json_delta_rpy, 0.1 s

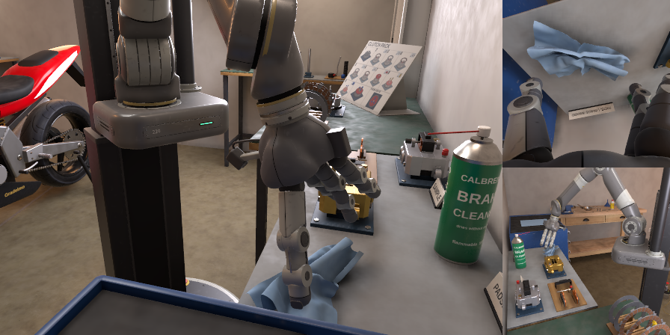R 654 -5 81, 25 23 -94, -39 91 13, 152, tips 0 -91 177, 30 124 157, 0 90 178, -30 124 157. Base. Camera 951 -346 357, -75 55 -36, 59 81 1

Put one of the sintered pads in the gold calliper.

{"arm": {"position": {"x": -7.9, "y": 9.4, "z": 6.0}, "rotation": {"roll": -0.6, "pitch": -0.8, "yaw": 1.5}, "grip": 0.91, "thumb": {"thumb_x": 0.0, "thumb_y": 2.5, "thumb_z": -0.3}, "middle": {"middle_x": 0.0, "middle_y": -3.1, "middle_z": -0.1}}}
